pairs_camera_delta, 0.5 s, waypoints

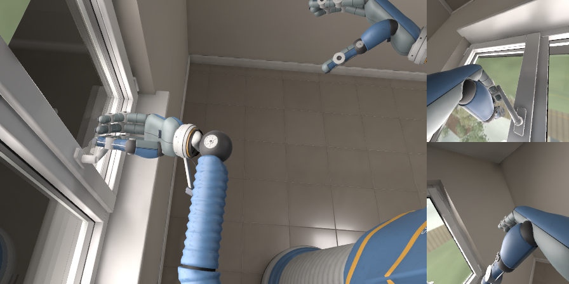R 294 -288 848, -89 19 41, -12 -97 20, 154, tips 26 -17 196, 37 167 199, 7 168 200, -22 168 194. L -296 -8 863, -97 -3 -23, 22 26 -94, 19, tips 27 -52 198, 35 -95 199, 7 -98 199, -22 -99 194. Camera 2264, 4 -47 -88

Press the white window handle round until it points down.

R: position x=+0 y=+0 z=-1 rotation rx=+0.1 ry=+0.0 rz=+0.0 | L: position x=-7 y=+55 z=+12 rotation rx=-25.3 ry=-0.6 rz=+2.6 grip=+3 thumb thumb_x=+0 thumb_y=+0 thumb_z=+0 index index_x=+6 index_y=-7 index_z=+2 middle middle_x=+0 middle_y=+0 middle_z=+1 ring ring_x=+0 ring_y=+0 ring_z=+0
